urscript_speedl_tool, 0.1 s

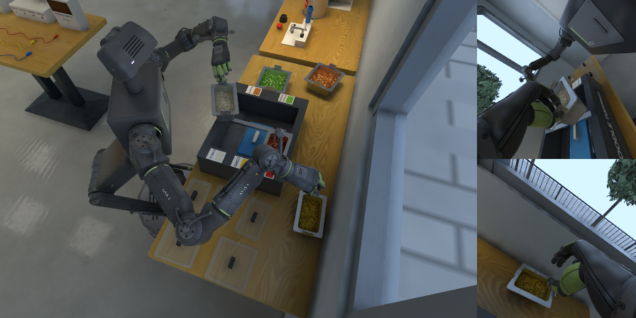R 224 814 421, 26 97 5, 93 -23 -27, 30, tips 15 24 124, 24 69 125, 6 70 125, -10 40 66, -22 39 60. L -74 794 907, 22 89 -41, 13 39 91, 0, tips 17 -40 125, 23 -55 122, 3 -54 120, -10 -40 66, -22 -39 60. Base. Camera 1065, -1 84 54, 100 1 0

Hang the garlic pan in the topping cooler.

speedl(in_tool([0.000, 0.000, 0.000, 0.00, 0.00, 0.00]), a=5) # right
rq_move(176) # right
set_thumb([0.000, 0.000, 0.000]) # right
set_index([0.000, 0.000, 0.000]) # right
set_middle([0.000, 0.000, 0.000]) # right
set_ring([0.000, 0.000, 0.000]) # right
set_little([0.000, 0.000, 0.000]) # right
speedl(in_tool([0.003, -0.002, 0.000, 0.00, 0.00, 0.00]), a=5) # left
rq_move(255) # left
set_thumb([0.000, 0.000, 0.000]) # left
set_index([0.000, 0.000, 0.000]) # left
set_middle([0.000, 0.000, 0.000]) # left
set_ring([0.000, 0.000, 0.000]) # left
set_little([0.000, 0.000, 0.000]) # left
set_base([0.002, 0.000, -0.03])
